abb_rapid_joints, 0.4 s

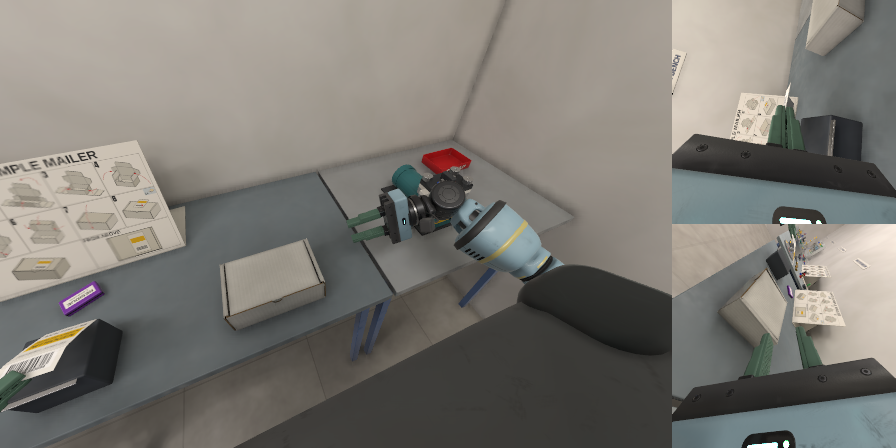R joints 43 48 -18 102 119 -63 35, 487 -206 938, 19 95 -25, 28 19 94, 33. L joints 76 100 -94 123 -127 -31 -71, 411 363 941, 77 -62 -15, -18 2 -98, 0. Torso joints 424. Base. Camera 178 -31 1333, 63 -26 -73, -39 -92 0
T_ROB_R: MoveAbsJ [42.6,48.0,-18.2,101.8,118.6,-62.7,35.0], vmax, fine, tool0;
T_ROB_R: g_MoveTo 33.3;
T_ROB_L: MoveAbsJ [76.0,100.1,-94.4,123.2,-127.1,-30.8,-71.4], vmax, fine, tool0;
T_ROB_L: g_MoveTo 0.3;
Set_torso [423.9];
Set_base [0.0,0.0,0.0];

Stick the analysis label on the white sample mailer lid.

T_ROB_R: MoveAbsJ [65.8,48.2,-35.6,106.6,94.8,-71.7,53.7], vmax, fine, tool0;
T_ROB_R: g_MoveTo 33.2;
T_ROB_L: MoveAbsJ [81.1,86.0,-92.0,130.9,-94.9,-20.7,-108.0], vmax, fine, tool0;
T_ROB_L: g_MoveTo 0.1;
